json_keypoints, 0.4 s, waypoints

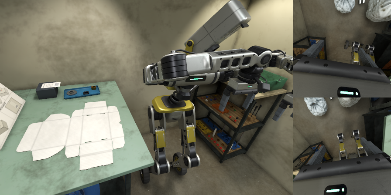R 337 50 274, 0 0 -100, 0 -100 0, 110. L 356 376 191, 0 0 -100, 0 -100 0, 110. Base. Camera 724 -446 599, -82 25 -52, 25 97 7
{"right": {"points": [337.1, 50.4, 394.4, 337.2, 115.4, 274.4, 337.1, -14.6, 274.4]}, "left": {"points": [355.5, 375.6, 310.6, 355.7, 310.6, 190.6, 355.5, 440.6, 190.6]}, "base": [0.0, 0.0, 0.000]}

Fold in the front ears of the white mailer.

{"right": {"points": [337.7, 49.6, 394.3, 337.7, 114.6, 274.3, 337.6, -15.4, 274.3]}, "left": {"points": [357.0, 375.2, 310.5, 357.2, 310.2, 190.5, 357.0, 440.2, 190.5]}, "base": [1.1, 0.0, -0.101]}
